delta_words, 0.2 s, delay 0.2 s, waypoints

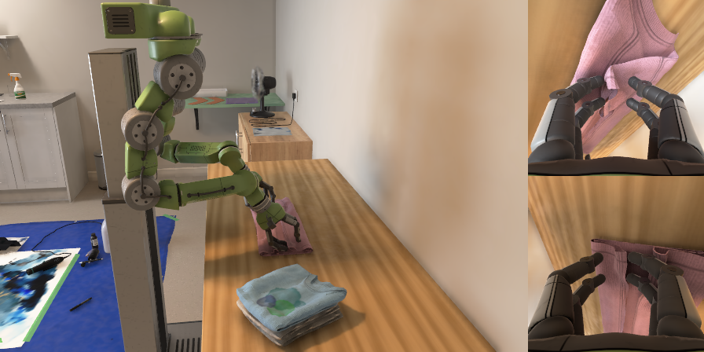R 81 655 1204, 57 82 7, -82 57 -9, 34, tips 18 -25 147, 18 25 146, -18 24 147, -18 -25 147. L 1 649 1479, 53 85 7, 66 -46 60, 33, tips 19 24 146, 18 -25 147, -18 -24 147, -18 25 147. Base. Camera 688, 0 34 94, 100 1 0

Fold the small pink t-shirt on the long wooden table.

R up 16 open 1t500499500i500501500m500501500r500500500 L left 9 up 13 away 1 open 1t500500501i500500500m500500501r500501500 B500500500
